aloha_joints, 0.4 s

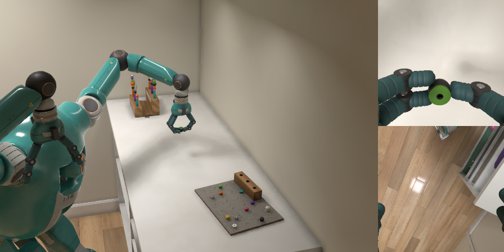R joints 170 100 -91 121 140 -115 4, 278 -284 1166, -1 0 -100, 47 88 0, 126, tips 0 -75 146, 12 74 147, -12 74 147. L joints 78 120 -64 108 -70 77 46, 378 517 913, -2 1 -100, 81 59 0, 13, tips 0 16 129, 12 -14 130, -12 -14 130. Torso joints 394. Base. Camera 923 -1145 1772, -26 86 -43, 96 29 0
[1.362, 2.098, -1.109, 1.881, -1.228, 1.343, 0.809, 0.11, 0.000, 0.016, 0.129, 0.012, -0.014, 0.130, -0.012, -0.014, 0.130, 2.967, 1.742, -1.597, 2.116, 2.441, -2.015, 0.066, 1.00, 0.000, -0.075, 0.146, 0.012, 0.074, 0.147, -0.012, 0.074, 0.147, 0.394, 0.000, 0.000, 0.000]

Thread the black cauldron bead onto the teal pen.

[1.364, 2.095, -1.105, 1.884, -1.231, 1.348, 0.816, 0.00, 0.000, 0.014, 0.128, 0.012, -0.012, 0.129, -0.012, -0.012, 0.129, 2.965, 1.748, -1.598, 2.115, 2.436, -2.017, 0.059, 1.00, 0.000, -0.075, 0.146, 0.012, 0.074, 0.147, -0.012, 0.074, 0.147, 0.394, -0.036, 0.046, 0.001]
